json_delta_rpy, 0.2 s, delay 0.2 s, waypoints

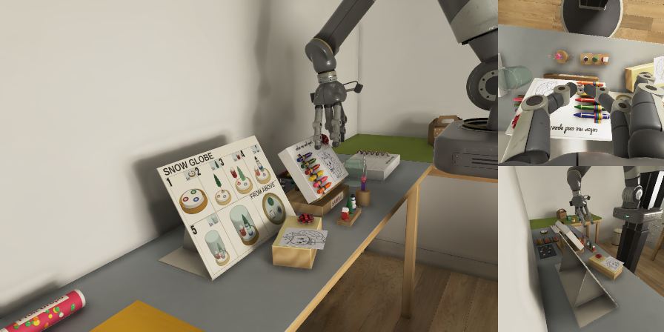R 481 -64 251, -19 -1 -98, -4 100 0, 11, tips 0 -19 176, 30 105 172, 0 15 178, -30 99 175. Camera 4 1113 518, 56 -79 -27, -82 -56 -6

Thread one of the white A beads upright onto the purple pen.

{"arm": {"position": {"x": -38.2, "y": -50.4, "z": 0.0}, "rotation": {"roll": 0.1, "pitch": 0.0, "yaw": -0.2}, "grip": 0.00, "thumb": {"thumb_x": 0.0, "thumb_y": 3.8, "thumb_z": -1.2}, "index": {"index_x": 0.0, "index_y": 6.2, "index_z": -3.9}, "middle": {"middle_x": 0.0, "middle_y": -6.4, "middle_z": -2.1}, "ring": {"ring_x": 0.0, "ring_y": 4.0, "ring_z": -2.2}}}
